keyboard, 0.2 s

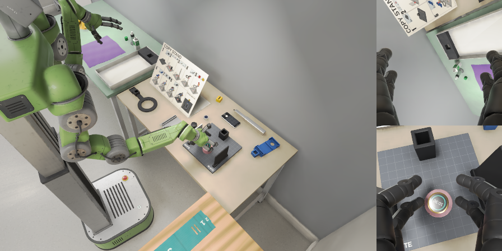R 116 1111 760, 56 77 30, 49 -2 -87, 47, tips 18 -31 146, 18 32 146, -18 32 147, -18 -32 146. L -429 764 1239, 46 79 40, -84 53 -7, 126, tips 18 74 147, 18 -74 147, -18 -74 147, -18 74 147. Base. Camera 1203, 0 79 62, 100 0 0

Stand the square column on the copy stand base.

R> a1 r21 s2 k6 q5 x8 thumb 0 4 0 index 0 -3 0 middle 0 -4 0 ring 0 3 0
